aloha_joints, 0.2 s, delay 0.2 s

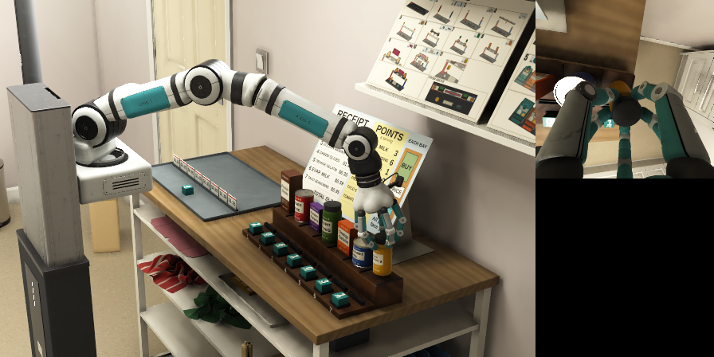R joints 50 61 51 1 53 84, 563 -601 166, 17 -19 -97, -71 -71 1, 40, tips 0 -28 146, 28 -9 146, 17 23 146, -16 22 146, -26 -9 147. Torso joints 779. Base. Camera -550 -1974 1003, 46 81 -36, 87 -50 0
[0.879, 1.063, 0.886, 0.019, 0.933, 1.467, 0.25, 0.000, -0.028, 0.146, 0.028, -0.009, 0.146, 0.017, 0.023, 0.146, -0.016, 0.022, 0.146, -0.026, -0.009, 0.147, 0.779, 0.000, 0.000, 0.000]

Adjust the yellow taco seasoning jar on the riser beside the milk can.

[0.879, 1.079, 0.859, 0.013, 0.956, 1.470, 0.16, 0.000, -0.009, 0.136, 0.001, 0.001, 0.131, -0.001, 0.000, 0.131, 0.001, -0.001, 0.131, 0.001, 0.001, 0.132, 0.779, 0.000, 0.000, 0.000]
